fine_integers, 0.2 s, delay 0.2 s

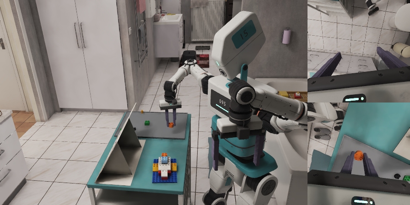R 235 -383 91, -1 -1 -100, 95 -32 0, 30. L 420 420 400, 0 0 -100, -94 34 0, 128. Base. Camera 971 1015 1016, -37 -82 -44, -90 43 -6
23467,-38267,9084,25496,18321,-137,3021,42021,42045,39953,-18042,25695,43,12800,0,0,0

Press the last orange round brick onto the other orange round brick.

29448,-31113,10309,26089,17540,-106,0,42010,42053,39949,-18049,25701,33,12800,0,1,-1
